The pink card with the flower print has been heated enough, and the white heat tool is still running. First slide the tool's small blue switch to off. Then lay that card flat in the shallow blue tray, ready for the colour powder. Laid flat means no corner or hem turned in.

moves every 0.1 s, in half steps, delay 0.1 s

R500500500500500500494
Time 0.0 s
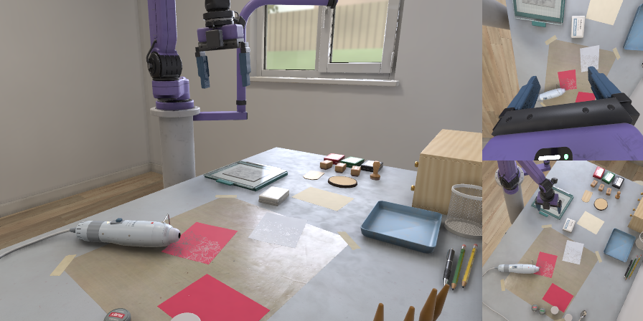C517 R489510451508600504594494465094e444425495

R490506494499502498500
R475516484497506497481
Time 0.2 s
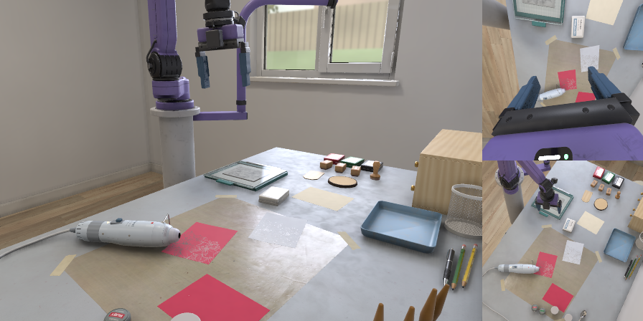C517 R488510451509600504594493465094e444425495

R456530472495512495500
R439542462492516494485
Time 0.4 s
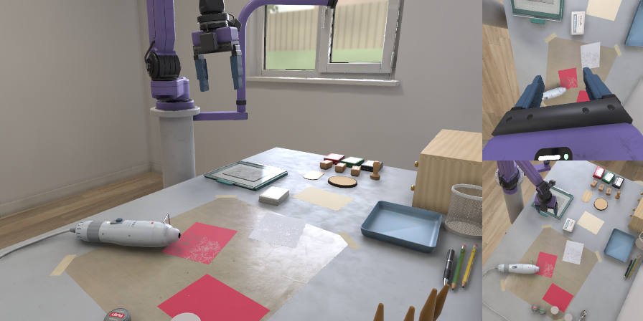C517 R485513448510599502592491462075e443425495

R429548456492518494500
R426550453492520492487
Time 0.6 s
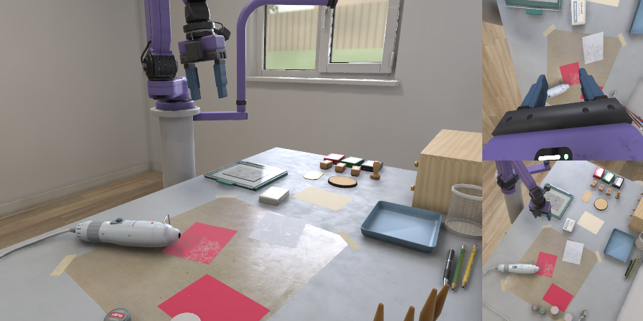C517 R479517445512599499590489458061e441425494

R426550453490520492500
R424548454490518494487
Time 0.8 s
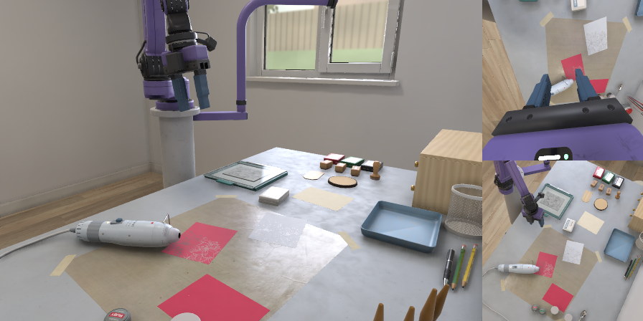C517 R469524439516599494585483450048e439425491

R424548454492518494500
R426548455492520492487
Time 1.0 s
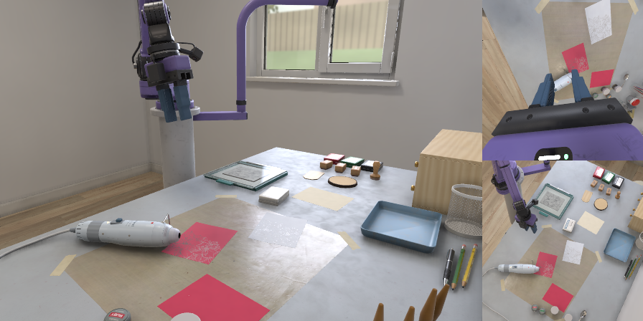C517 R463528435517598491582481446035e437426487

R426548455490520492500
R424548454490518492487
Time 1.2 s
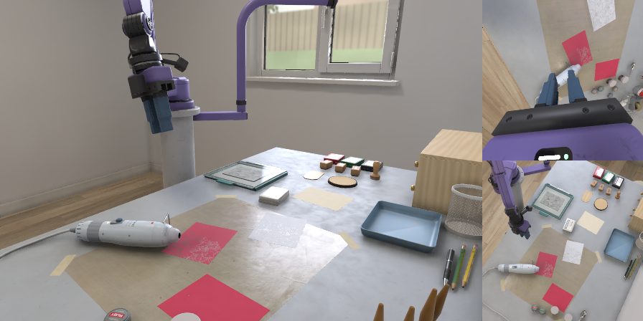C517 R452535428520597485576475440022e434427481

R425548451490518492500
R428550453490520492491
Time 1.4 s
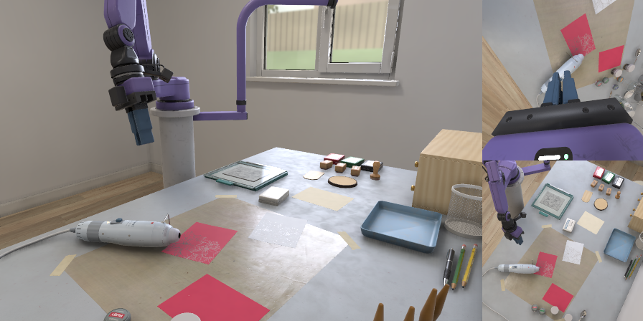C517 R446539424522596482572472436009e429430474

R438556454490520492500
R455564454492518494500
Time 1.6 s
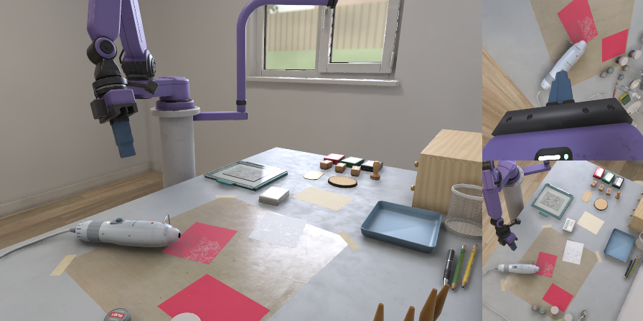C517 R436546418523594475564466431000e424433468

R473564461492516494500
R492552471493512496500
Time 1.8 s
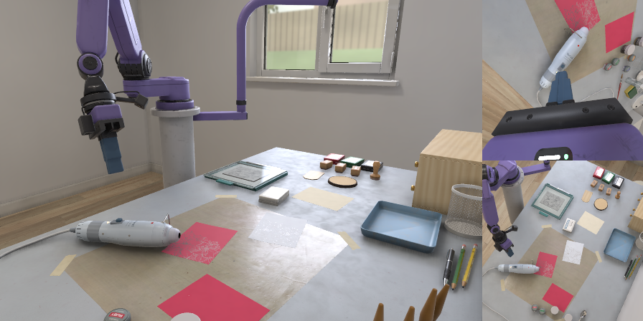C517 R432552414523593472560464429000e419439462

R504536483495506497500
hold
